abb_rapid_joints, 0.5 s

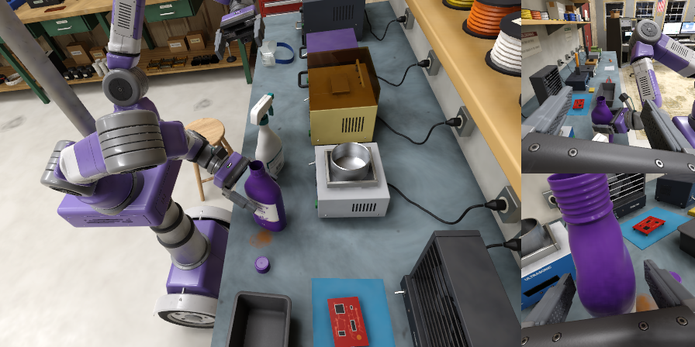R joints 11 51 32 140 46 -97 149, 460 -150 1019, 81 -41 -42, -46 -89 0, 94. L joints 10 16 -3 104 62 86 46, 426 97 1290, 3 -99 -12, -98 0 -20, 94. Torso joints 293. Camera 590 -604 1635, -17 63 -75, 98 7 -16
T_ROB_R: MoveAbsJ [11.0,51.2,31.7,139.7,45.8,-96.9,148.7], vmax, fine, tool0;
T_ROB_R: g_MoveTo 94.0;
T_ROB_L: MoveAbsJ [9.6,15.8,-3.5,103.5,62.3,86.4,46.5], vmax, fine, tool0;
T_ROB_L: g_MoveTo 94.0;
Set_torso [292.6];

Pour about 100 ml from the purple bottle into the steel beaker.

T_ROB_R: MoveAbsJ [11.0,55.0,27.7,136.8,40.6,-98.4,149.7], vmax, fine, tool0;
